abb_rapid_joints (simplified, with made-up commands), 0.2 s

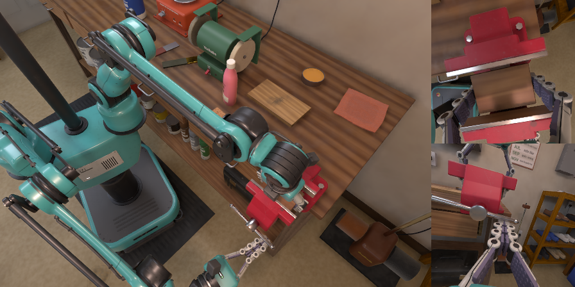R joints -21 80 116 90 73 90, 712 338 19, -6 100 0, 100 6 0, 0. L joints 18 40 99 -15 89 -95, 638 445 77, -6 25 -97, 97 23 0, 99. Torso joints 25. Camera 779 168 730, -47 27 -84, 52 85 -2
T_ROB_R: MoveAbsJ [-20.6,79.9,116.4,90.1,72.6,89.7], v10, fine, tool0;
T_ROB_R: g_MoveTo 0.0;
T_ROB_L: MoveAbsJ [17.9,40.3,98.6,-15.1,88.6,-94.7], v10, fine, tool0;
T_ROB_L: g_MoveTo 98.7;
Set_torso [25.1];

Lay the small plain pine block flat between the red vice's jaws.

T_ROB_R: MoveAbsJ [-20.6,80.0,116.4,90.1,72.6,89.7], v10, fine, tool0;
T_ROB_L: MoveAbsJ [17.9,40.4,98.9,-15.0,88.7,-94.7], v10, fine, tool0;
T_ROB_L: g_MoveTo 113.8;
